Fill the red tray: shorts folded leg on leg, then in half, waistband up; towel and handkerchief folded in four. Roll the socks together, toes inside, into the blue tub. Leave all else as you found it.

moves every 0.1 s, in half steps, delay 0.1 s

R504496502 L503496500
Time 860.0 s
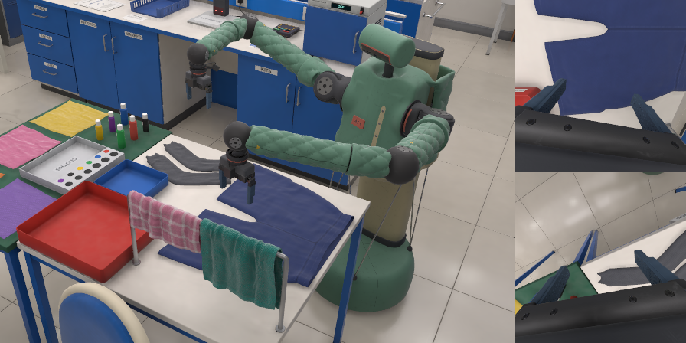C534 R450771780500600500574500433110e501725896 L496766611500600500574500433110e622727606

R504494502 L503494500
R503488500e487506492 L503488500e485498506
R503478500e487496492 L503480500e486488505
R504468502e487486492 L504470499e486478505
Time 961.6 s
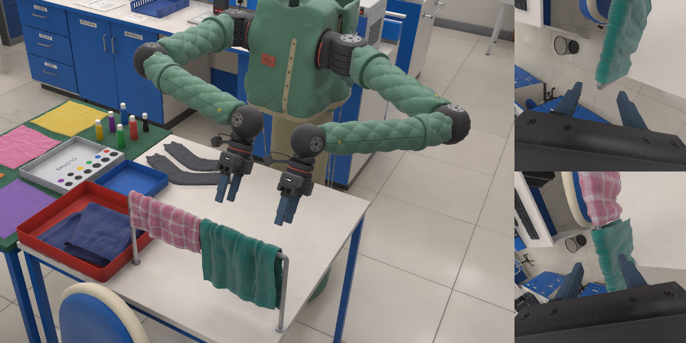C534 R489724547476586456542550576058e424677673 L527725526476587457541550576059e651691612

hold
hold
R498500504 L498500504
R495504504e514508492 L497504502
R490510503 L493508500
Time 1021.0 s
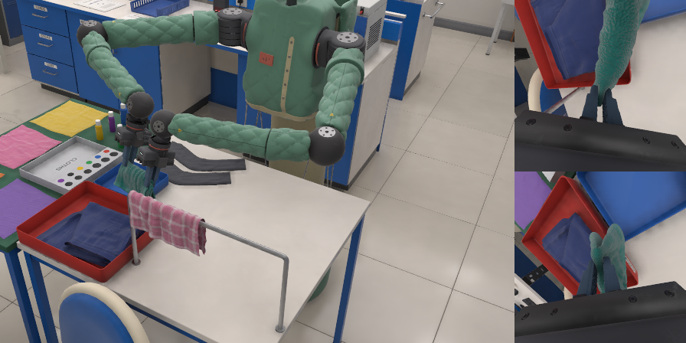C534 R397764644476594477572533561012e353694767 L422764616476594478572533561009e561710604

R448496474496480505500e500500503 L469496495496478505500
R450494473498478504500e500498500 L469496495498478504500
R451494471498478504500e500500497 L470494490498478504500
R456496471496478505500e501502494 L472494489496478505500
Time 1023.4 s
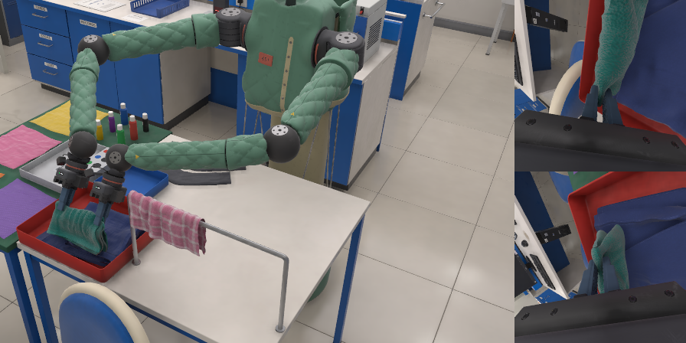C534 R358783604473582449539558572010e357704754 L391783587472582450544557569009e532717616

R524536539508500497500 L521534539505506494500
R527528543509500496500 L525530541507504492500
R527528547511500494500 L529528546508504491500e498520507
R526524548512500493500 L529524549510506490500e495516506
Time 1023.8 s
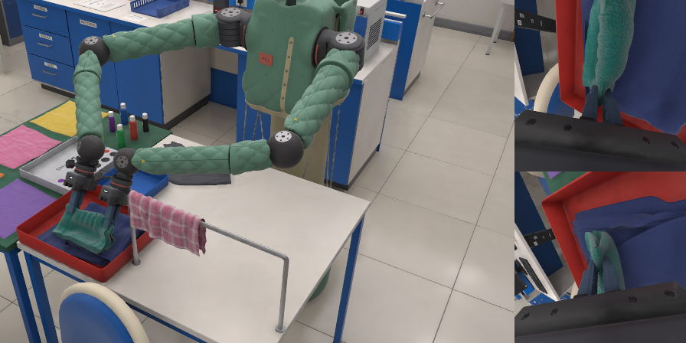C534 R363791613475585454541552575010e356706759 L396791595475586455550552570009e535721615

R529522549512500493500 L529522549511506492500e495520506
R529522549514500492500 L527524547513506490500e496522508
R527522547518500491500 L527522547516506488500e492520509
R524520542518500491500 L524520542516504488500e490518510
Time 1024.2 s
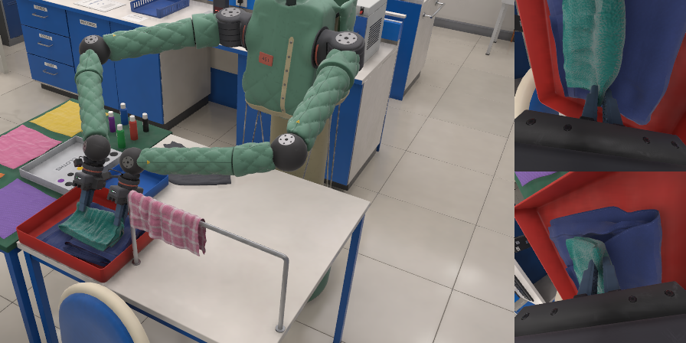C534 R368796623480591464544541580010e355706762 L401796606480591464556541572009e538724615

R522514533514500492500 L522514536514504489500
R517510527511500494500 L517510527511504492500
R513506520509500496500 L512504519508504494500
L508500511505502496500
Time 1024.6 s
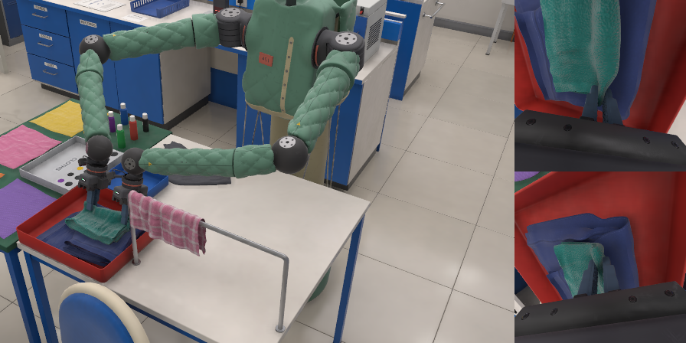C534 R372800629485595472546532583010e355707763 L405799611484595472560532573009e538726615

hold
L503498500502500499500
hold
hold
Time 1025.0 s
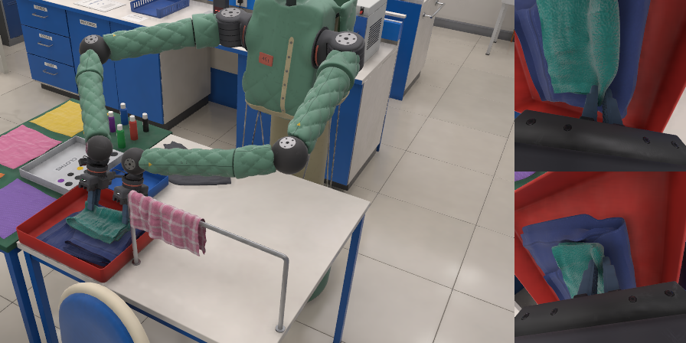C534 R372800629485595472546532583010e355707763 L405800612485595473561531573009e538726615

hold
R504496502 L506496501
R506496501 L508496501
R506496501
hold
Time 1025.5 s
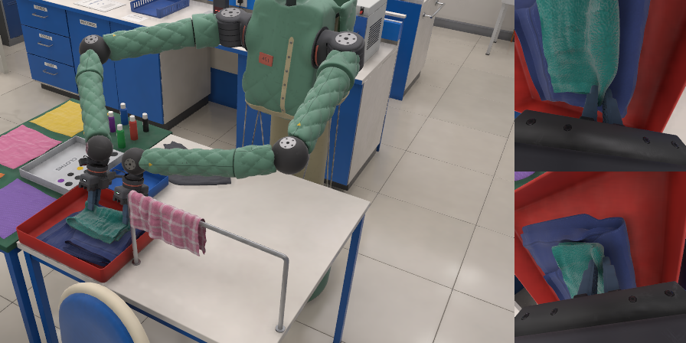C534 R372800629485595472546532583010e355707763 L405799612485595473561531573009e539726615

hold
hold
R504498502503500498500 L502500503504500499500
R506500505509500496508 L504502505509500496500
R507502510514500495500 L506502505512500493500
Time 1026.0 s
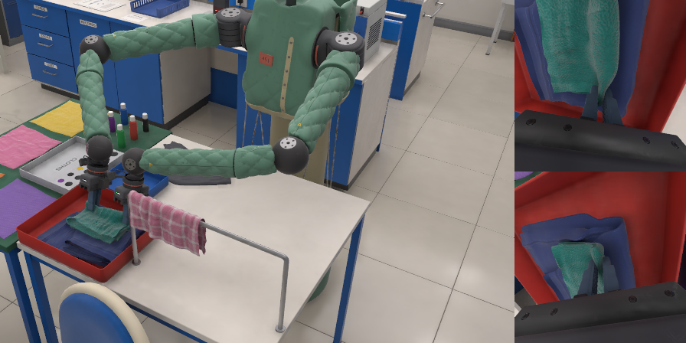C534 R372800630486595474546530584010e355707762 L405800612486596474561529574009e538727615

R510500513514500495524e507498472 L507500510512500493525
R510498517512500493500 L509500516512500493500
R513496520514500492514 L513496520514500492537
R515496524516500491500 L515496524517500492500e483508510
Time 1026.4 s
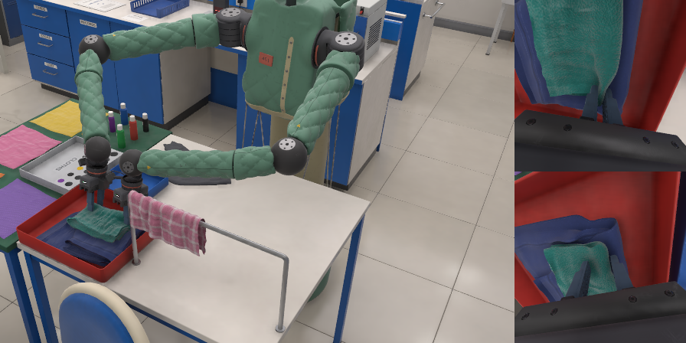C534 R374801632491598483547519586044e356705760 L407801614491598483562519576029e538728616

R514494522516500491500 L515494524517500492500
R510492517515500494500 L512492519514500492500
R508488511511500494500 L508490511511500494500
R505484504 L505484504
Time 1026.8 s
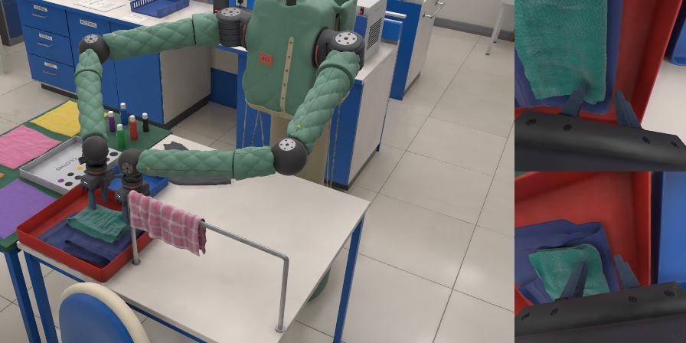C534 R376800636497600495548506588046e356705759 L409800618497600495563506578046e537728616

R504482502 L504480502500500500500
R506478501498500501500 L501478502
R503474500 L503476500498500501500
R503472500498500501500 L504472502498500501500
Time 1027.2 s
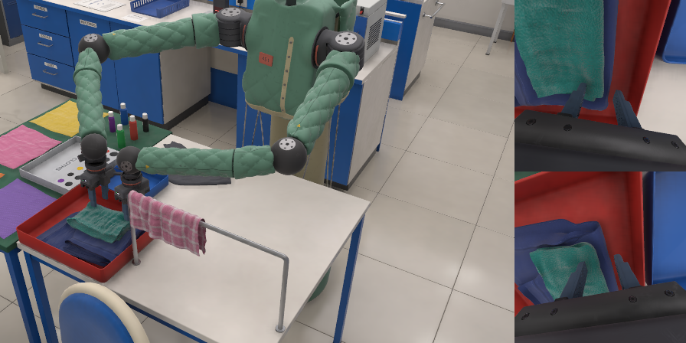C534 R376796636497600494548506588046e355703759 L409796619497600495563506578046e538727616

R503470500 L504470499
R503466500498500501500 L504466499498500501500
R503462500 L504462499e490484500
R503464500 L503464500498500501500
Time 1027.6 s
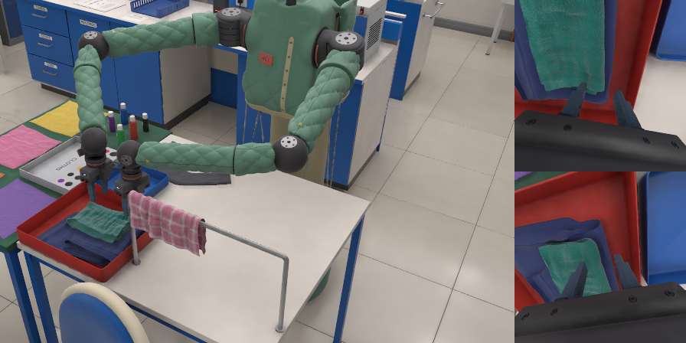C534 R376790636497600493548508587046e355701761 L409790618496600494563507578046e538723614

R503466500498500501500 L503466500
R503472500e504494485 L504474502
R504482502e504494482 L503482500
R503490500e504498482 L503488500
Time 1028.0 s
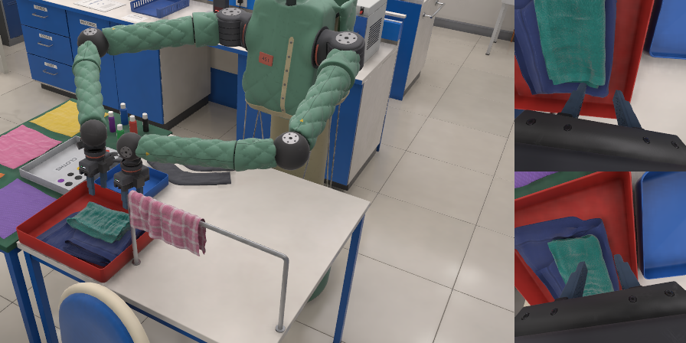C534 R376784636496600492548508587046e355698762 L409784618496600493563508578046e539720614

R503494500e504506485
Re503510488 L503494500498500501500
L503496500
hold
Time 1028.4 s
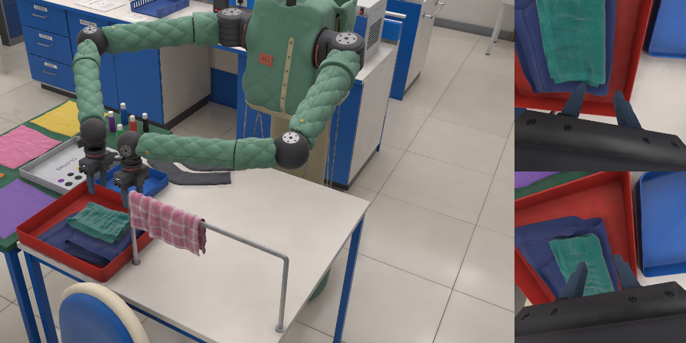C534 R376784636496600492548508587046e354698762 L410784618495600493563509578046e539721613

L504494502
R507486500498500501500 L509486498
R513474498497500502500 L515474496498500501500
R519458496495500504500 L524458492494498502500e510480493
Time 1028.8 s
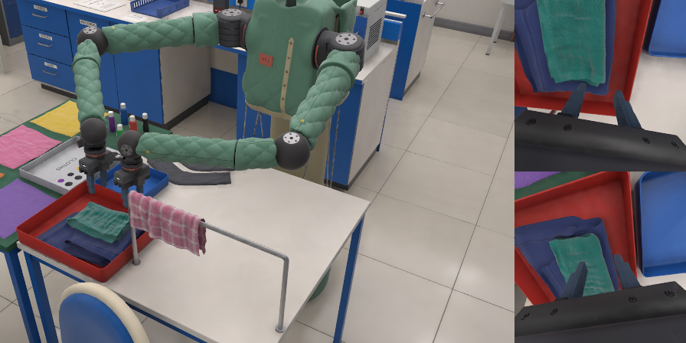C534 R377782636496600492548509587046e354697762 L410782618495600492562509578046e541720612

R525446494495500504500 L533446488492498503500e520472487
R532434489494500505500 L544434482494498505500e530472483
R539430486492500506503 L549430479494498505503e536470481
R541428482492502506500 L552428476492498503500
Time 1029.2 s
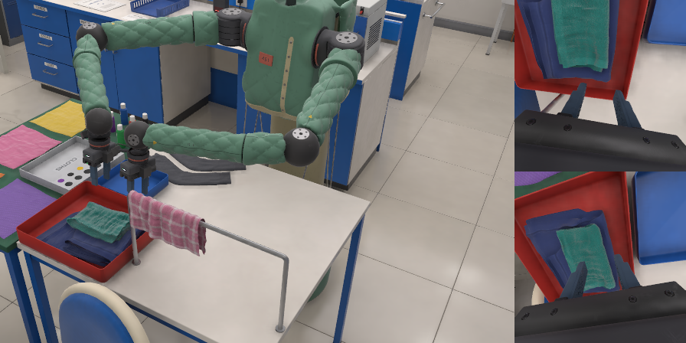C534 R382771634493599487547515587046e354692761 L418771615493599487561515578046e550712607

R543430481491500504500 L554430475491498504500
R545436479491500504500 L554434475491498504500
R546436478491500504500 L556438471491498504500
R549440476494500505500 L557442470494496505500e549474486
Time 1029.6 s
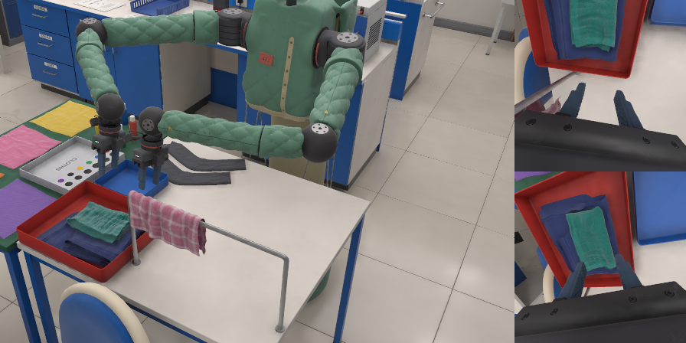C534 R391757629489597481547522585049e355688758 L429756609489598481559522578049e562705603

R551444472494500505500 L561444468494496505500
R555442467491500504500e516482451 L563442464494496505500
R557444463491500504500e519476446 L563442461494496505500
R561444458492500503500 L565442457492496506500
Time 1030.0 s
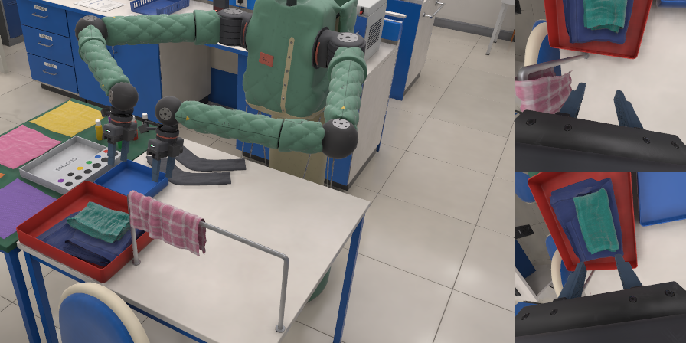C534 R402745622486596475546529584049e358682750 L441745601486596475556528578049e576699600

R561446455494500505500 L564448452494496505500e558484494
R562448449492500506500 L565448447494496505500e559480496
R563456448491500504503 L563456448492496506503e556488498
R559464449492500503500 L561466448492496506500e557494500
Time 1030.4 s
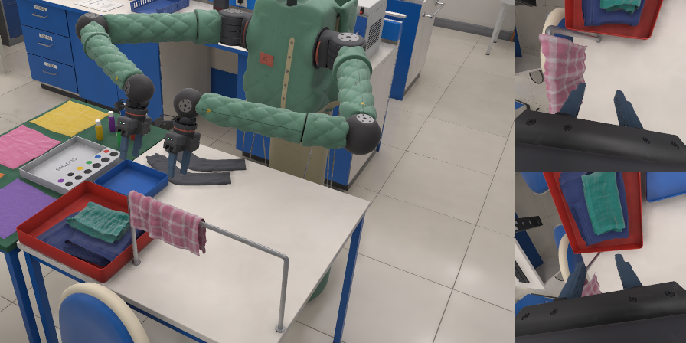C534 R416733611482593469545536582049e363677737 L456733589483593469552535578049e591695598

R555468447492500503500 L558468444494494505500e553492501
R552478442491500504500 L554476442494494505500
R545484439491500504500 L546484441494496505500
R536486431494500505500 L536488431494496505500
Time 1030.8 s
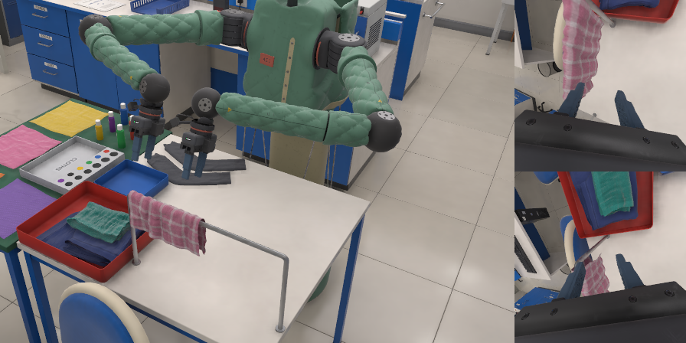C534 R426729599480591464544541580052e370675725 L466729577481591464548540578052e604693599

R528492427494500505500 L530492426494496505500
R519494429494500502500 L520492426495496506500e508506501
R513494433494500502500 L514494432496496505500e500500500
R507496450 L507494450495496504500e492502499
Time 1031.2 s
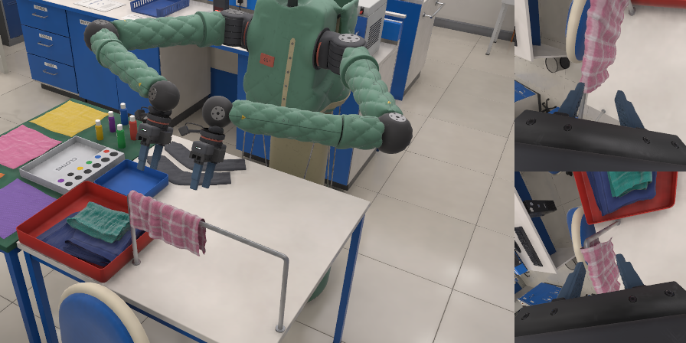C534 R431728583478589461544545578052e378675712 L472728561478589461544545578052e609693599

R505498469497500502500e525510467 L505496469e486510498
R500494487e516502478 L500494487
hold
hold
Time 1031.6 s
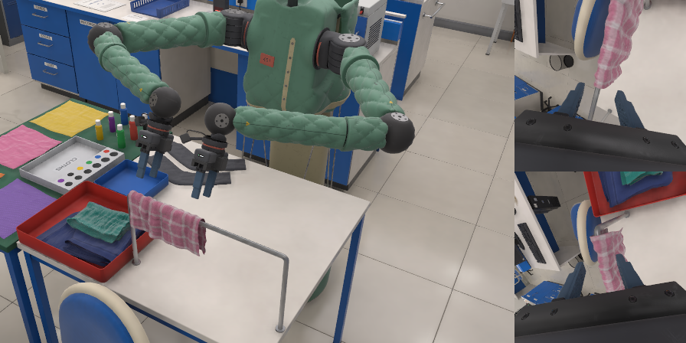C534 R432728577476588460543547577052e380674709 L473727555478588459543547577052e609693599

hold
hold
hold
R498498504 L498496504
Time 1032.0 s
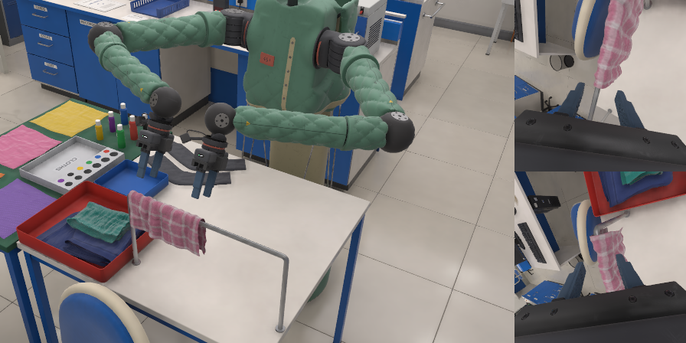C534 R432728577476588459543547577052e381675709 L473727555478588459543547577052e609693599

R496498505 L495496504
hold
hold
hold
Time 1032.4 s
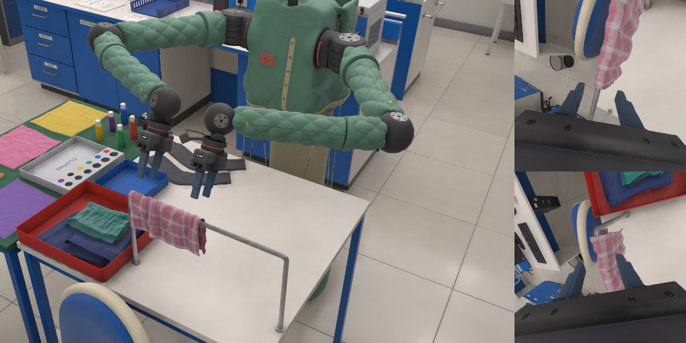C534 R432728577476588459543547577052e380675709 L472727555478588459543547577052e608693599

hold
R498500504496498501500 L501500504497500502500
R498504504492498503500 L501504504494500505500
R494508505489500506500 L500508503489500506500
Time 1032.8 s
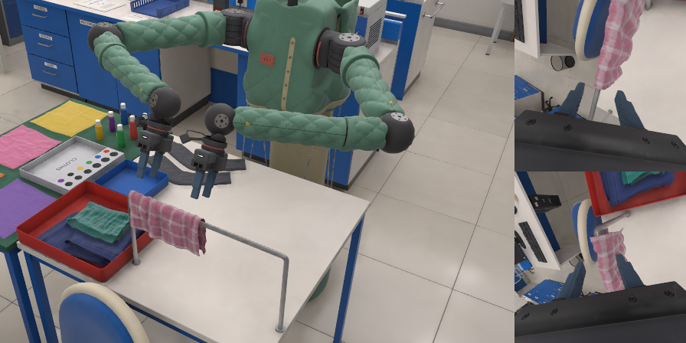C534 R431729577476587457542549576052e380675710 L472728555476587457542549577052e610694600

R494510505486500508500 L500510503483500508500
R494514505480500510500 L501516502480500510500
R494516505478500511497 L501518502480500513497
R494516505477500509500 L500518500478500511497
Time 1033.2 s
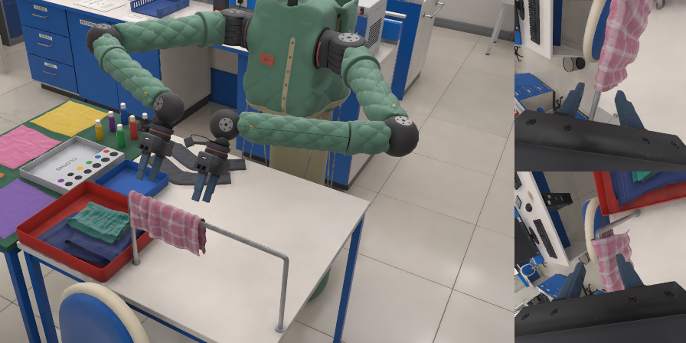C534 R430732577470579446538562569050e377678713 L473732554470579446538562569052e614698600

R495518504477500509500 L500518500477500512500
R495520504477500512500 L500518500477500512500e511530504
R496518501478500511500 L500518500478500511500e508528504
R495516496488500507500 L496516498488500507500e496520501
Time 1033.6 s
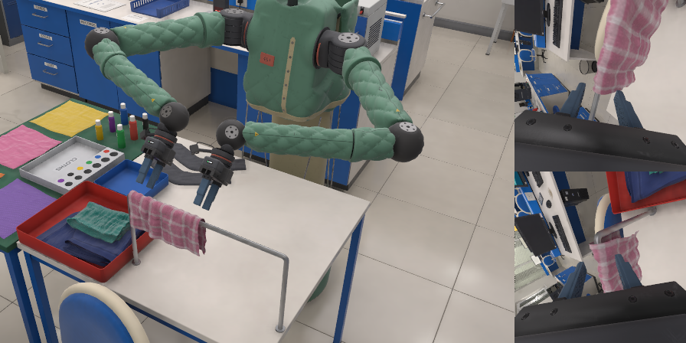C534 R429736577464566434532575558049e375683715 L473736554464566434532575558049e619703602

R495518494495500504500 L492518493495500504500
R492516489e509516486 L489516486
R488516484e511512484 L490518483
R486514481 L488514484
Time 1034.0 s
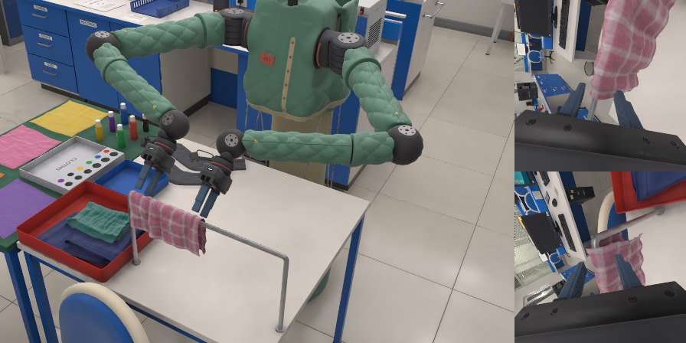C534 R428741574463564433531577556049e376685714 L471741551463564433531577556049e617705602

R488512484 L488512484
R492504489 L490502487
R494504492 L495502494
L497498500
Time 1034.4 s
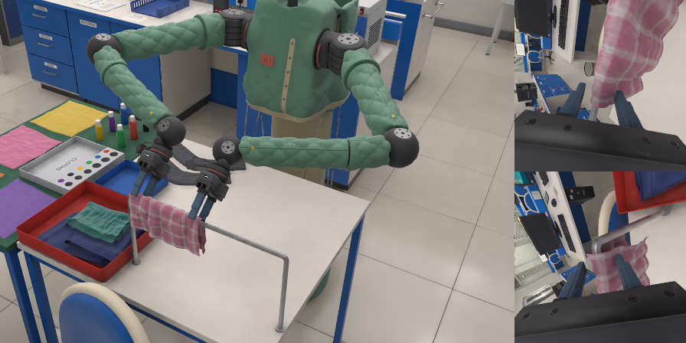C534 R426743571463564433531577556049e377686712 L469743547463564433531577557049e615707601

L498496501
hold
hold
hold
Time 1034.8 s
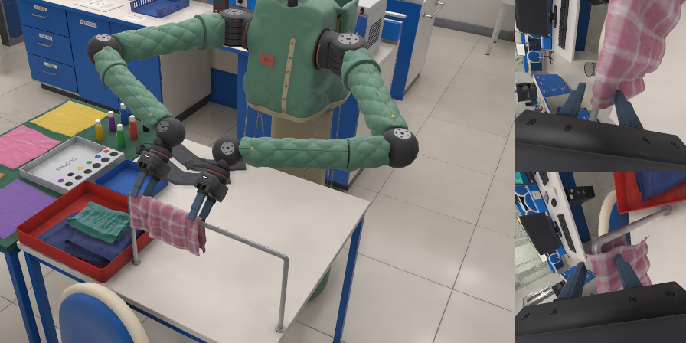C534 R426743571463564433531577556049e377686712 L469743547463564433531577557049e615707601

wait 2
R500496503499500498497 L500496503500500500497
hold
R498498504500500500497
L498496504499500498497
R500496503
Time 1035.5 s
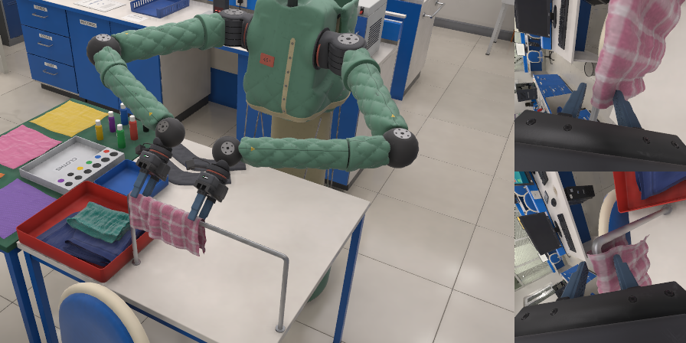C534 R425744571463564433531577556043e377687712 L469743547463564433531577557043e615707601

hold
R500496503500500500497 L500498503500500500497
hold
R500498503500500500497 L501496504500500500497
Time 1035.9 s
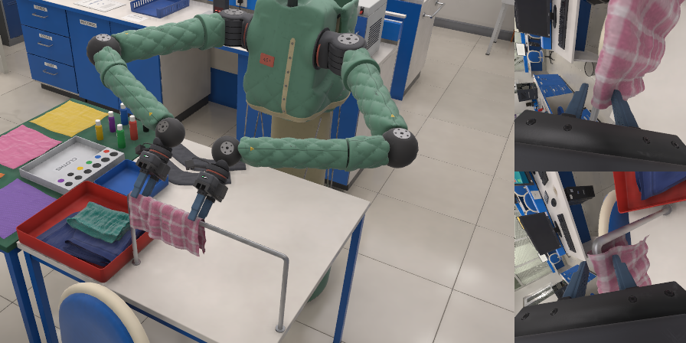C534 R426743571463564433531576556040e377687712 L469744547463564433531577556040e615707601

hold
R501496504500500500497 L500496503498500501497
hold
L500496503500500500500
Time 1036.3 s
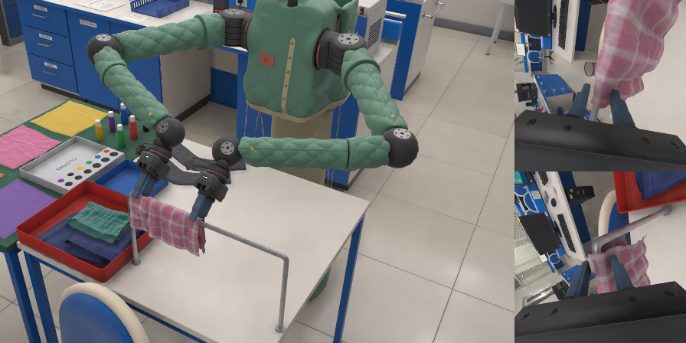C534 R426743571463565433531576556034e377687712 L469744547463564433531577556034e615707601

R498498504498500501497 L498496504500500500497
hold
R500498503500500500497 L498496504500500500497
L500496503
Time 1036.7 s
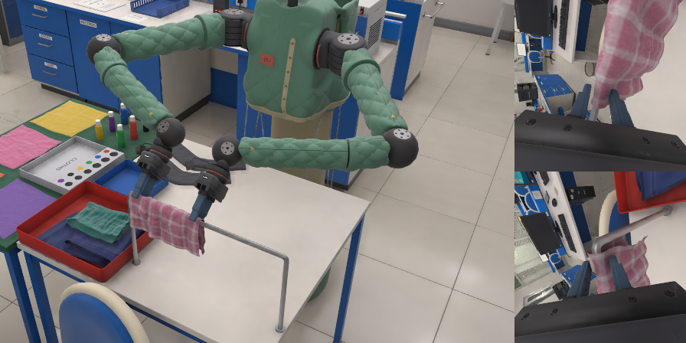C534 R425744571463564433531577556028e377687712 L469744547463564433531577556028e615707601

R500496503
R500496503499500498497 L500496503500500500497
hold
R500498503500500500497 L500496503500500500497
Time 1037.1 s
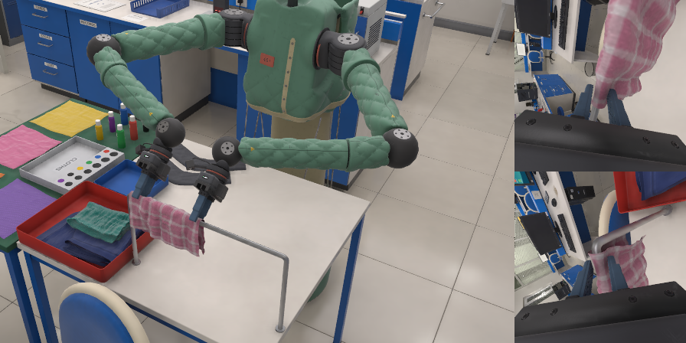C534 R426743571463564433531577556025e377687712 L469743547463564433531577556025e615707601

hold
R500496503500500500497 L500496503500500500497
hold
R498496504500500500497 L498496504500500500497
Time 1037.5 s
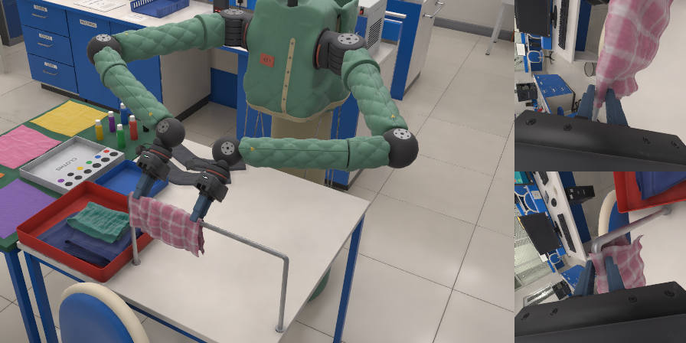C534 R426743570463564433531577556019e377687712 L469743547463564433531577557019e615707601

hold
R500496503500500500497 L500496503499500498497
hold
L500498503
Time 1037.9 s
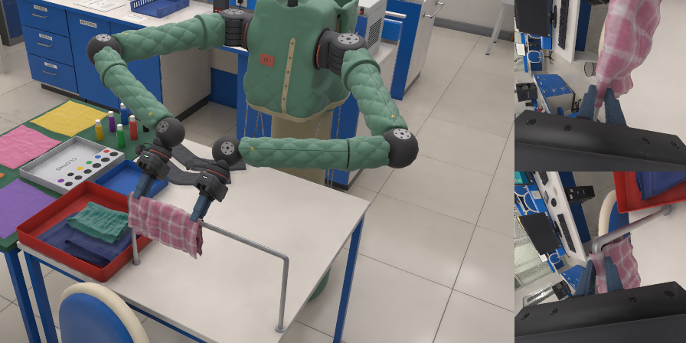C534 R426743571463564433531576556016e377687712 L469743547463564433531577556016e615707601

Le486498498
hold
hold
hold
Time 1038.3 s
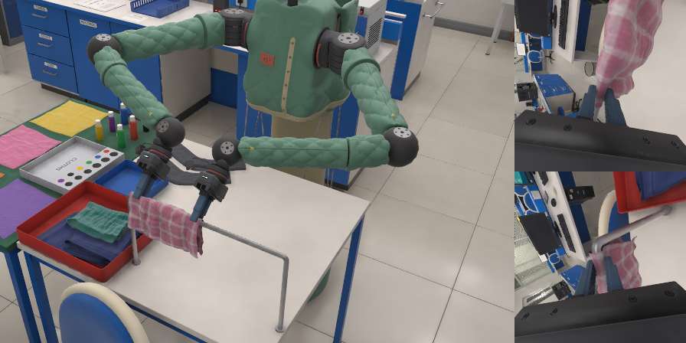C534 R426743571463564433531576556016e377686712 L469743547463564433531577556016e615706601

hold
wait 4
R501496504 L501496504
hold
R501494504 L499494506
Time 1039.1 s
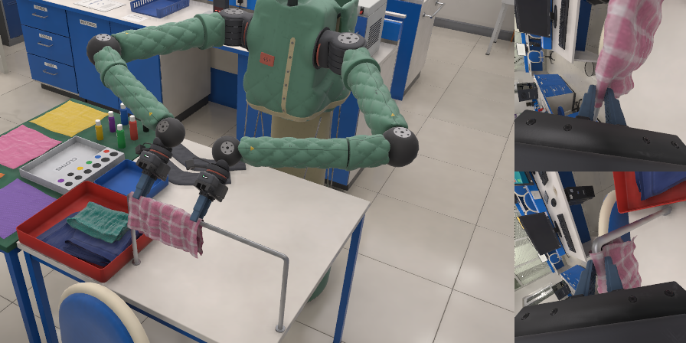C534 R426743571463564433531576556016e377686712 L469743547463564433531577556016e615706601

R500494507 L500494507
R500494507
R502494506 L502494506
R502494506 L502494506
R502492506 L502494506
